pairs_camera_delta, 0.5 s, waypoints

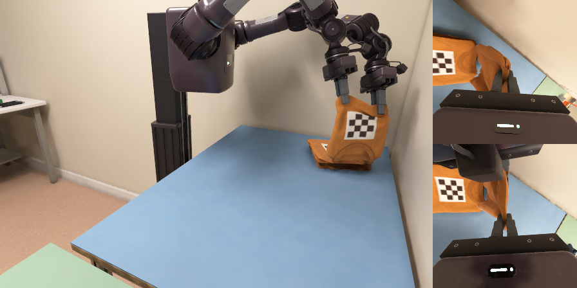R 391 -134 810, 16 99 4, 5 3 -100, 7. L 503 -101 816, -2 99 -11, 5 -11 -99, 10. Base. Camera 431, 0 -93 -37

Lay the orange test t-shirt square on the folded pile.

R: position x=-5 y=+18 z=+6 rotation rx=+0.0 ry=+0.0 rz=+0.0 grip=-1 | L: position x=-5 y=+17 z=+3 rotation rx=-0.1 ry=+0.0 rz=-0.3 grip=-5 | base forward=+0 left=+0 turn_left=+0.0
